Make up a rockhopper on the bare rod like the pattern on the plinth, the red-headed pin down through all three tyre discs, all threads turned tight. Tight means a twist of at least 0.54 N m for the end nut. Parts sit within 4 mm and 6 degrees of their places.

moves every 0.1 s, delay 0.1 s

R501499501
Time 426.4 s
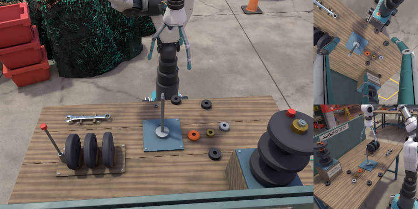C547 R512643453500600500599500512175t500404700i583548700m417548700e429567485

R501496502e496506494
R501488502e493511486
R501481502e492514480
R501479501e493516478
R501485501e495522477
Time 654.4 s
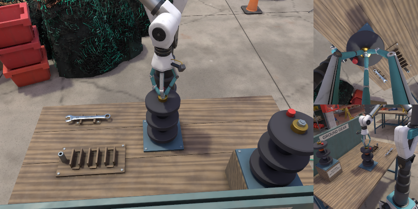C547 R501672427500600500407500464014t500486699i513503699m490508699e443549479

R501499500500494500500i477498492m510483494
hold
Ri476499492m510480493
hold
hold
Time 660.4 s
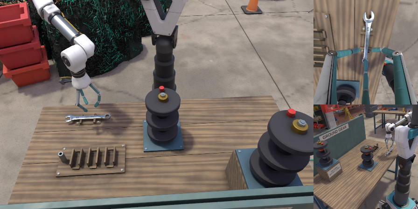C547 R409717452500600500526500597044t500471700i525514700m475514700e366605524

R483510506500475500500e495510515
R489506504500484500500e497511510
R495501502500491501500e498507507
R499500501
hold
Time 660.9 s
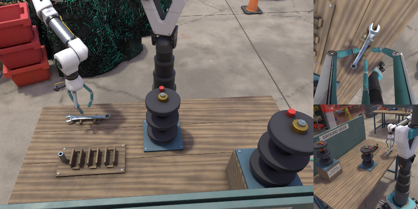C547 R402721454500600500496500600044t500471700i525514700m475514700e364608528

hold
hold
R501504501
R501511501
R501522501
R501530500
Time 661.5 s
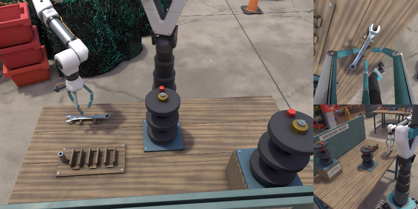C547 R402723454500600500495500600044t500471700i525514700m475514700e365610527

R501532501
R501529501
R501521501
R501513501
R501505500
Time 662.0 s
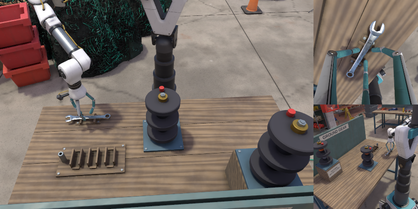C547 R402735454500600500495500600044t500471700i525514700m475514700e366615524

hold
hold
R501500501500500499500
R501498501t500504500i499499501m504498500
Rt500506500i497498501m505497500
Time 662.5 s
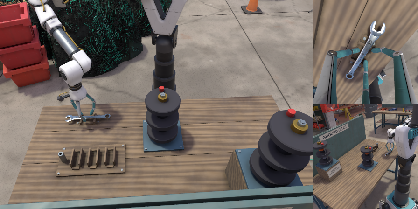C547 R401736454500600500495500600043t500472700i524514699m476514700e366615524

Rm505497500
Rt500506500i496497500m505497500
R502499501t500506500i495497500m505497500
Rt500501500i495497500m505497500
Ri495497500m505497500
